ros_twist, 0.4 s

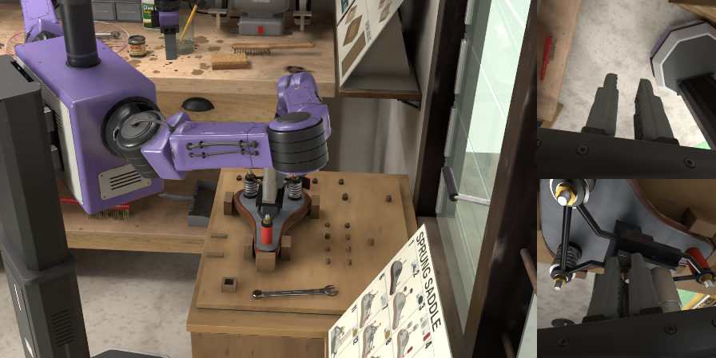R 371 -207 938, -24 4 -97, -14 -99 0, 12. L 412 348 1036, 0 0 -100, -42 -91 0, 21. Base. Camera -404 -1330 1793, 47 70 -53, 83 -56 1

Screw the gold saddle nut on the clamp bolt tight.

right_twist: {linear: {x: 0.001, y: 0.000, z: 0.000}, angular: {x: 0.01, y: 0.00, z: 0.03}}
right_gripper: {position: 0.027}
left_twist: {linear: {x: 0.000, y: 0.000, z: 0.000}, angular: {x: 0.00, y: 0.00, z: 0.00}}
left_gripper: {position: 0.021}
cmd_vel: {linear: {x: 0.000, y: 0.000}, angular: {z: 0.000}}
